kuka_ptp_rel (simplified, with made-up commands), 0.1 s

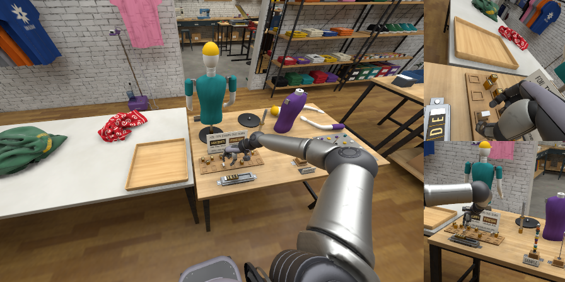R joints 103 60 50 87 -41 -36 -40, 514 -214 77, -18 20 -96, 77 64 -1, 18, tips 13 18 105, 13 61 106, 5 37 62, -9 34 55. Torso joints 788. Camera 129 -24 663, 67 -19 -72, -27 -96 0

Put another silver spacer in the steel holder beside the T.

PTP_REL {A1 4.89, A2 -3.21, A3 -8.06, A4 2.39, A5 -2.14, A6 7.33, A7 11.49}
GRIP(17.5)
